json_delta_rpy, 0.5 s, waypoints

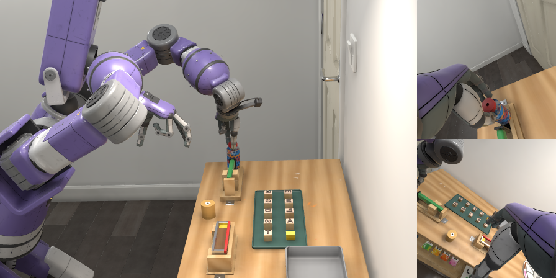R 355 -16 255, 0 0 -100, 100 0 0, 96, tips 15 -12 123, 24 105 124, 6 106 125, -10 40 66. L 505 289 110, 0 0 -100, 20 -98 0, 27, tips 14 -25 124, 24 -68 126, 6 -66 125, -10 -43 56. Base. Camera 614 -1276 796, -11 91 -39, 99 8 -8

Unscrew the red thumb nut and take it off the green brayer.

{"right": {"position": {"x": -0.4, "y": 0.2, "z": 0.1}, "thumb": {"thumb_x": -0.1, "thumb_y": 0.3, "thumb_z": 0.1}, "index": {"index_x": -1.3, "index_y": 0.3, "index_z": -0.1}, "middle": {"middle_x": -0.6, "middle_y": 0.0, "middle_z": 0.0}, "ring": {"ring_x": 0.0, "ring_y": 0.0, "ring_z": -0.1}}, "left": {"position": {"x": 0.1, "y": 0.1, "z": -0.4}, "rotation": {"roll": -0.4, "pitch": -0.1, "yaw": -62.5}, "grip": 0.36, "thumb": {"thumb_x": 0.1, "thumb_y": 3.4, "thumb_z": 0.0}, "index": {"index_x": 0.1, "index_y": -3.9, "index_z": -0.1}, "middle": {"middle_x": 0.0, "middle_y": -4.7, "middle_z": 0.0}, "ring": {"ring_x": 0.1, "ring_y": 3.0, "ring_z": 9.9}}, "base": {"forward": -0.6, "left": -0.2, "turn_left": 0.0}}
